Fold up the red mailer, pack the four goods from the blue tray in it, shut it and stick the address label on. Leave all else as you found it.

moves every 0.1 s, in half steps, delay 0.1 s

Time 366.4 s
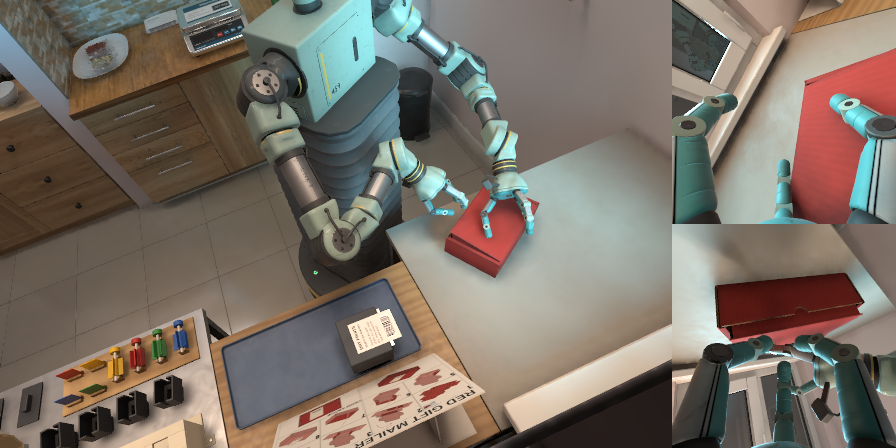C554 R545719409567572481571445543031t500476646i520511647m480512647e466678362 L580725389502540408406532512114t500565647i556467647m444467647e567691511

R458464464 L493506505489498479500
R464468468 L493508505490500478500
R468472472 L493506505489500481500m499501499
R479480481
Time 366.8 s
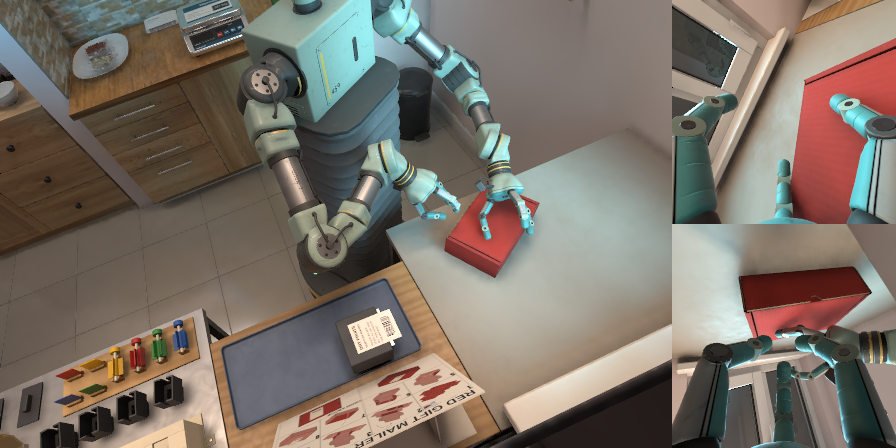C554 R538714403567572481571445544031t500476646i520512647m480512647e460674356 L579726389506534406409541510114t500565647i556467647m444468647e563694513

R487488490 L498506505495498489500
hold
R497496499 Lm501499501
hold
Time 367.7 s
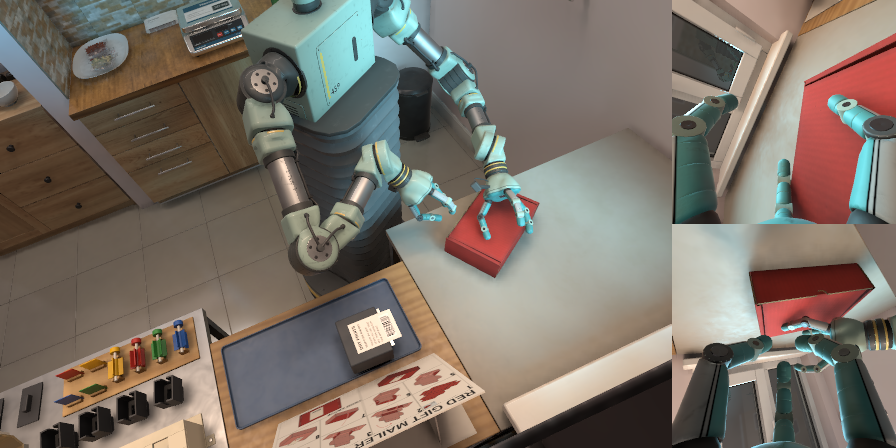C554 R536712400567571480572445543031t500476646i520512647m480512647e457671354 L578726390507531405411545509110t500562647i555468647m445468647e562696514

R521506434497536477500 L512456473519518522500t500497500i496502500m503502500
R521510412495554467500e478540520 L514440481518514521500t500492499i491505499m509504499
R514514398493572459500e478560536 L513426494513514510500t500490499i491505499m509505499
R502518394493582453500e478578551 L509412507509520492500t500491500i490506500m510505500
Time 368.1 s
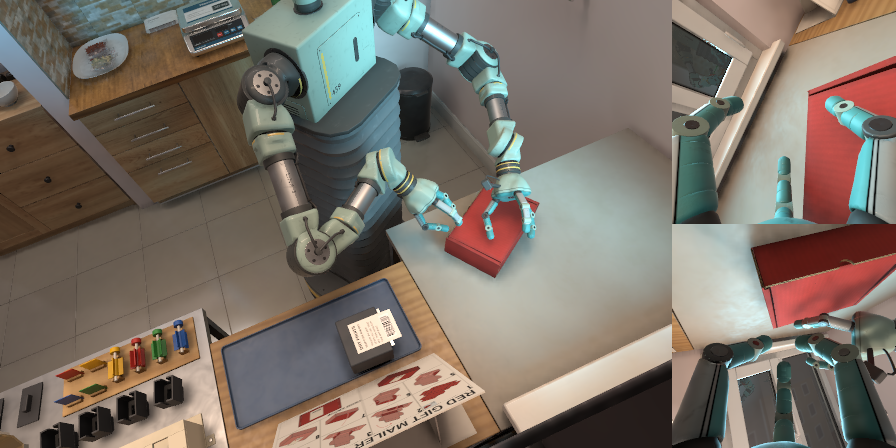C554 R539713390569564467572438531031t500476646i520512647m480512647e454675355 L579722385494539408408535520098t500558647i549472647m451472647e576679507

R484520402493588449500e477592567 L508416518505528472500t500493500i489506500m510506500e531446511
R462522414492590447500e474600581 L510438528500540454500i489506500m510506500e509488520
R444522426492590447500e473602594 L511464535499548442500t500493500i489506500m510506500e495514519
R428522440490590448500e472600606 L514482537496554436500t500489500i490506500m510506500e491520515
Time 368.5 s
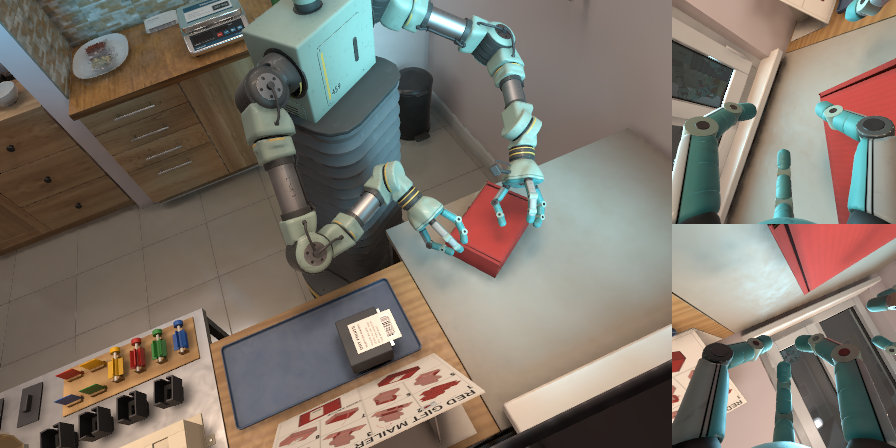C554 R538716373561546435562421503032t500476646i520512647m480512647e450688364 L581710387487543411415542533072t500547646i536479647m463479647e582668508

R415522450490592448500e473596614 L514488537496558432500t500488500i490506500m511506500
R407522456490592448500e478588621 L517492539496558432500t500488500i490506500m511506500
R403522457490592448500e485576620 L517492539496558432500t500488500i490506500m511506500
R401524458490592448500e495564620 L517494539496558432500t500488500i489506500m511506500
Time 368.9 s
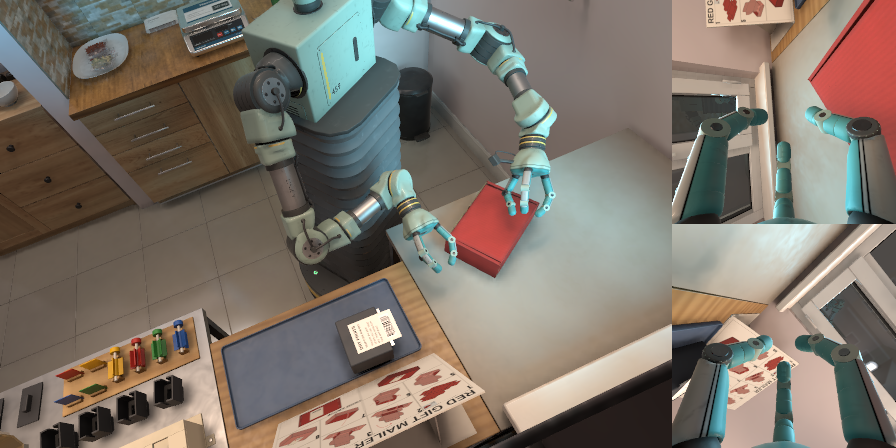C554 R526719363533529410534407483032t500476646i520512647m480512647e446703381 L584708393477548415447567552045t500534647i524486647m475485647e582670511

R401524458491588449500e502556619 L517494539496556432500t500488500i490506500m511506500
R404528455493582453500e505546616 L517494539496556430500t500488500i495503500m505503500
R409534450494570461500e502534591 L517494539497556429500t500492499i496502498m504503498
R419540448495550474500e493518549 L516492537498556431500t500488494i483510490m517510490
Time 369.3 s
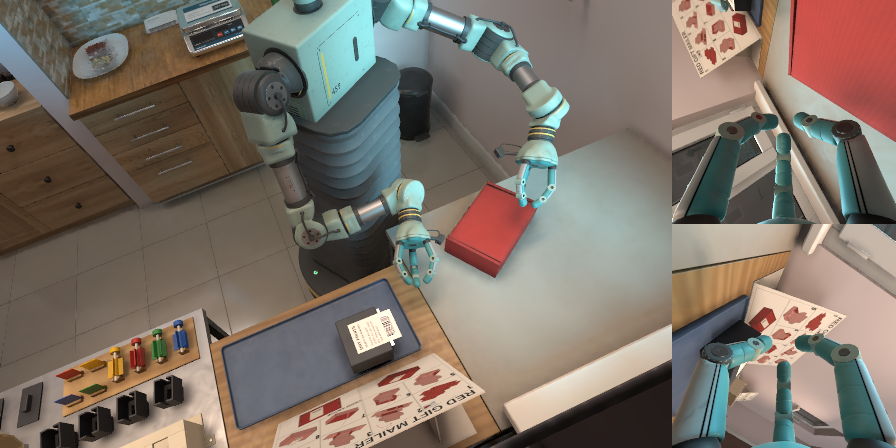C554 R511722356495521402498402479032t500476646i520512647m480512647e445713399 L586708399472556422492579560017t500519647i514492647m487492647e583668512

R435538452497528484500 L516492537498558431500t500497500i498501500m502501500
R459526466 L516494537498558431500t500494498i492504496m508505496
L516494537498556431500t500505503i505496503m495496503
R491504493 L516494537496556432500t500499500i498501499m502501499
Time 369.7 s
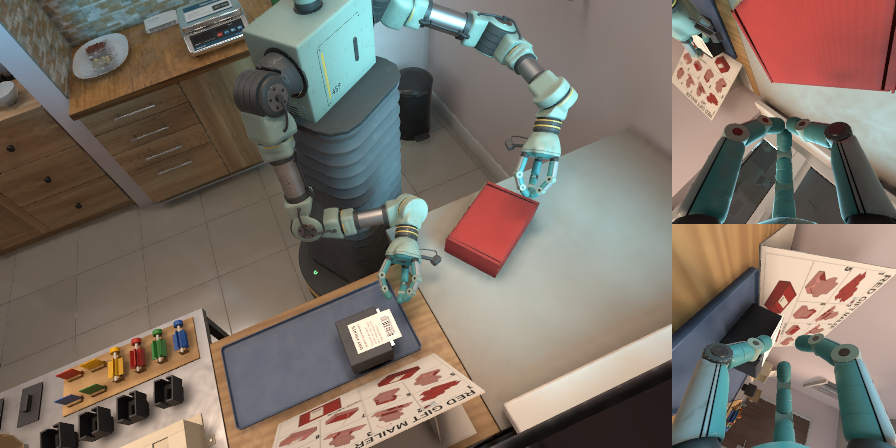C554 R500728349477520405482403484032t500476646i520512647m480512647e443715405 L589708405472566430539574554002t500511645i507496644m493496644e584665513

L514494537496556432500t500502502i504497503m496497503
L514494537496556432500i503498502m497498502
L514494537498556431500
L514494537498556431500
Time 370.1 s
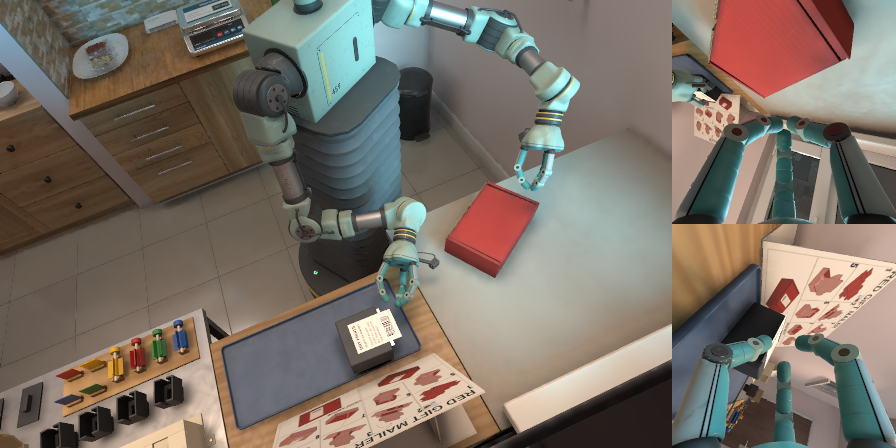C554 R499729348477521405481403484032t500476646i520512647m480512647e442715404 L592707410477574436577554535007t500513646i510495646m490495646e585663516

L514494537498556431500
L514494537498554435500
L512494532498546444500
L505496522499530463500
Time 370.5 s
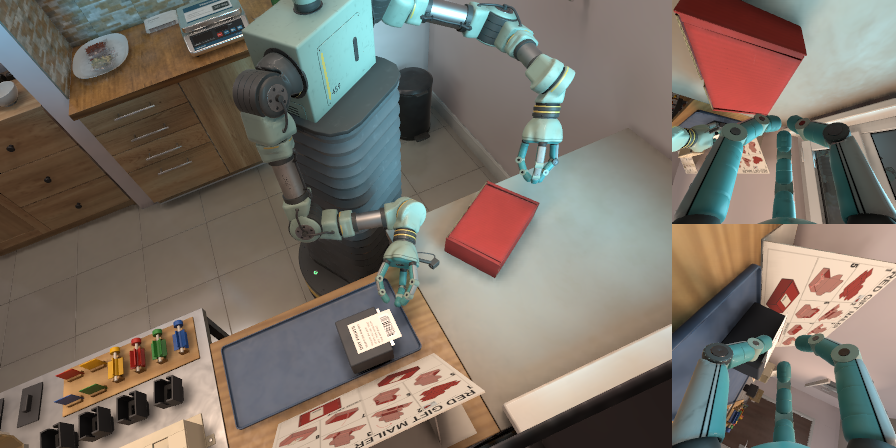C554 R499729348477521405481403484032t500476646i520512647m480512647e442715404 L595707416487580441597521508009t500513647i511494646m489494647e586662520

hold
hold
hold
hold
